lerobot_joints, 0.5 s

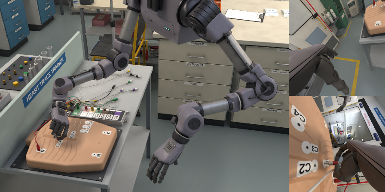R joints 19 -3 68 62 -62 -122, 586 -62 85, 62 30 -73, -10 95 31, 0, tips 13 34 108, 21 54 109, 5 45 63, -12 43 56, -28 40 51. L joints -34 37 124 15 -50 26, 329 383 140, 0 0 -100, -100 0 0, 96, tips 15 12 123, 26 -105 124, 5 -106 125, -16 -106 122, -40 -102 103. Torso joints 616. Base. Camera 852 1061 1044, -45 -69 -56, -83 55 -1
{"right_j1.pos": 19.3, "right_j2.pos": -3.2, "right_j3.pos": 68.1, "right_j4.pos": 62.0, "right_j5.pos": -61.9, "right_j6.pos": -121.9, "right_grip.pos": 0, "right_thumb_x.pos": 13.4, "right_thumb_y.pos": 34.2, "right_thumb_z.pos": 108.3, "right_index_x.pos": 21.5, "right_index_y.pos": 54.0, "right_index_z.pos": 109.2, "right_middle_x.pos": 5.0, "right_middle_y.pos": 45.1, "right_middle_z.pos": 62.5, "right_ring_x.pos": -11.8, "right_ring_y.pos": 43.0, "right_ring_z.pos": 55.8, "right_little_x.pos": -27.6, "right_little_y.pos": 39.6, "right_little_z.pos": 51.3, "left_j1.pos": -34.4, "left_j2.pos": 37.3, "left_j3.pos": 124.1, "left_j4.pos": 14.6, "left_j5.pos": -50.0, "left_j6.pos": 26.3, "left_grip.pos": 100, "left_thumb_x.pos": 15.0, "left_thumb_y.pos": 12.0, "left_thumb_z.pos": 123.1, "left_index_x.pos": 25.9, "left_index_y.pos": -105.4, "left_index_z.pos": 124.4, "left_middle_x.pos": 5.0, "left_middle_y.pos": -106.2, "left_middle_z.pos": 125.3, "left_ring_x.pos": -16.1, "left_ring_y.pos": -106.3, "left_ring_z.pos": 121.7, "left_little_x.pos": -39.7, "left_little_y.pos": -102.0, "left_little_z.pos": 103.2, "t1.pos": 616.0, "forward.pos": 0.0, "left.pos": 0.0, "turn_left.pos": 0.0}

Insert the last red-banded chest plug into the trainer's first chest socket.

{"right_j1.pos": 17.2, "right_j2.pos": -2.7, "right_j3.pos": 70.9, "right_j4.pos": 62.4, "right_j5.pos": -63.0, "right_j6.pos": -121.6, "right_grip.pos": 0, "right_thumb_x.pos": 17.3, "right_thumb_y.pos": 47.6, "right_thumb_z.pos": 102.1, "right_index_x.pos": 20.5, "right_index_y.pos": 42.5, "right_index_z.pos": 101.9, "right_middle_x.pos": 5.0, "right_middle_y.pos": 44.3, "right_middle_z.pos": 62.6, "right_ring_x.pos": -11.7, "right_ring_y.pos": 43.0, "right_ring_z.pos": 55.7, "right_little_x.pos": -27.2, "right_little_y.pos": 38.9, "right_little_z.pos": 51.5, "left_j1.pos": -34.5, "left_j2.pos": 37.3, "left_j3.pos": 124.2, "left_j4.pos": 14.6, "left_j5.pos": -50.0, "left_j6.pos": 26.4, "left_grip.pos": 100, "left_thumb_x.pos": 15.0, "left_thumb_y.pos": 11.9, "left_thumb_z.pos": 123.1, "left_index_x.pos": 25.9, "left_index_y.pos": -105.4, "left_index_z.pos": 124.4, "left_middle_x.pos": 5.0, "left_middle_y.pos": -106.2, "left_middle_z.pos": 125.3, "left_ring_x.pos": -16.1, "left_ring_y.pos": -106.3, "left_ring_z.pos": 121.7, "left_little_x.pos": -39.7, "left_little_y.pos": -102.0, "left_little_z.pos": 103.2, "t1.pos": 616.0, "forward.pos": 0.0, "left.pos": 0.0, "turn_left.pos": 0.0}
